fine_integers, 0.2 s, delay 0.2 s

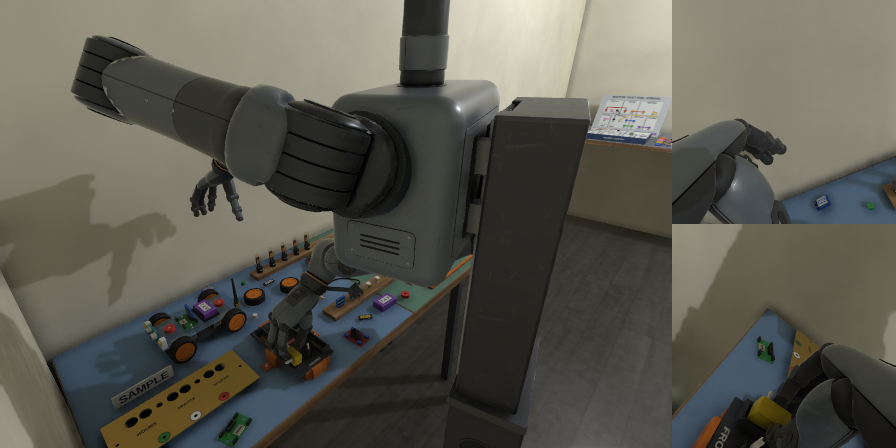R 280 80 58, 7 16 -98, 30 94 17, 13, tips 17 31 123, 25 60 124, 6 60 124, -14 43 56. L 588 -62 267, 0 0 -100, -100 0 0, 96, tips 17 13 122, 29 -106 123, 6 -107 125, -18 -107 121. Base. Camera -131 533 632, 48 -77 -42, -86 -51 -4
28009,8011,5761,4782,30450,2621,1277,1666,3102,12303,2470,6021,12441,560,6037,12447,-1356,4282,5619,58759,-6170,26710,22221,-22207,-6,9600,1685,1263,12196,2906,-10596,12349,560,-10688,12460,-1799,-10703,12099,0,0,0

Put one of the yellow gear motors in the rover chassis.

27394,7819,5561,4821,30674,1873,0,2070,5617,11399,2369,4626,11881,560,4844,11849,-1343,4264,5630,58758,-6198,26688,22220,-22209,-9,9600,1684,1263,12196,2906,-10596,12349,560,-10688,12460,-1799,-10703,12098,-2,0,-2
